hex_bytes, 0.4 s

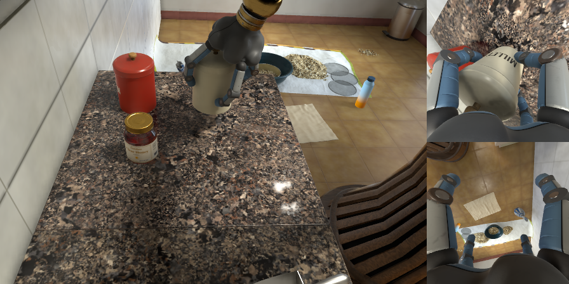R 325 289 1263, -10 100 2, -57 -7 82, 195, tips 0 -110 179, 109 0 179, 0 109 179, -109 0 179. L 25 426 696, -35 92 16, 89 27 36, 97, tips 0 60 178, 58 0 178, -1 -56 178, -58 0 178. Camera 554, 4 67 74, 100 -6 0

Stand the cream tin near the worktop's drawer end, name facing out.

8008008008008008000008008008008008008008008008008008008009D07E38C570A900B4094A800800800800800800800800800800800800
